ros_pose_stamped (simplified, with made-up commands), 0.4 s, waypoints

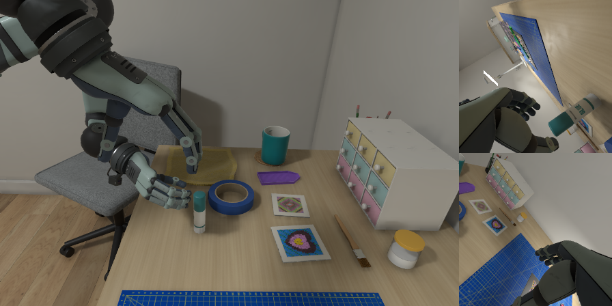R 502 -43 1035, 0 0 -100, 100 0 0, 81, tips 13 -10 103, 18 89 104, 3 90 105, -11 90 102. L 514 146 843, 91 16 -37, -18 98 -2, 49, tips 12 -8 105, 18 -70 106, 4 -69 106, -10 -70 102. Camera 577 -349 1208, 5 88 -48, 100 -3 5
right_pose: {position: {x: 0.5017, y: -0.0434, z: 1.0347}, orientation: {x: 0.707, y: 0.707, z: -0.001, w: 0.000}}
right_gripper: {position: 0.0806}
right_thumb: {thumb_x: 0.0125, thumb_y: -0.0103, thumb_z: 0.1033}
right_index: {index_x: 0.0178, index_y: 0.0890, index_z: 0.1043}
right_middle: {middle_x: 0.0033, middle_y: 0.0896, middle_z: 0.1053}
right_ring: {ring_x: -0.0106, ring_y: 0.0899, ring_z: 0.1022}
left_pose: {position: {x: 0.5137, y: 0.1459, z: 0.8434}, orientation: {x: -0.078, y: 0.825, z: 0.043, w: 0.558}}
left_gripper: {position: 0.0486}
left_thumb: {thumb_x: 0.0124, thumb_y: -0.0085, thumb_z: 0.1046}
left_index: {index_x: 0.0180, index_y: -0.0699, index_z: 0.1057}
left_middle: {middle_x: 0.0035, middle_y: -0.0693, middle_z: 0.1056}
left_ring: {ring_x: -0.0103, ring_y: -0.0696, ring_z: 0.1017}

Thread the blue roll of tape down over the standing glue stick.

right_pose: {position: {x: 0.5015, y: -0.0436, z: 1.0346}, orientation: {x: 0.707, y: 0.707, z: -0.001, w: 0.000}}
left_pose: {position: {x: 0.5235, y: 0.1646, z: 0.8662}, orientation: {x: -0.186, y: 0.858, z: 0.013, w: 0.478}}
left_gripper: {position: 0.0489}
left_thumb: {thumb_x: 0.0125, thumb_y: -0.0080, thumb_z: 0.1046}
left_index: {index_x: 0.0179, index_y: -0.0701, index_z: 0.1057}
left_middle: {middle_x: 0.0035, middle_y: -0.0694, middle_z: 0.1056}
left_ring: {ring_x: -0.0103, ring_y: -0.0698, ring_z: 0.1018}
